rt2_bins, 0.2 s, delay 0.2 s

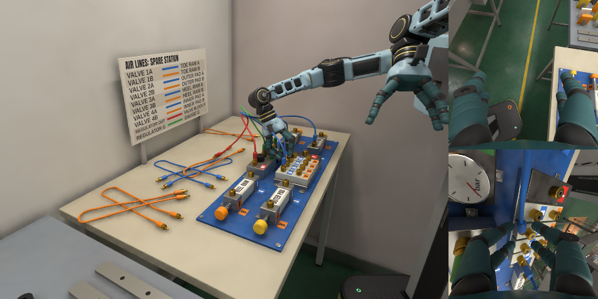R 523 -138 75, -42 30 -86, -84 22 49, 26, tips 19 -22 131, 19 21 131, -19 21 131, -19 -21 131. L 346 202 311, 22 60 -77, 94 -35 0, 112, tips 19 66 131, 19 -66 131, -19 -66 131, -19 66 131. Base. Camera 731 776 495, 1 -92 -40, -100 -1 -2

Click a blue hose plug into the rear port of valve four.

0 128 128 128 128 128 128 196 128 128 128 128 128 128 128 128 128 128 128 128 128 128 128 128 128 128 0 128 128 128 128 128 128 128 128 128 128 128 128 128 128 128
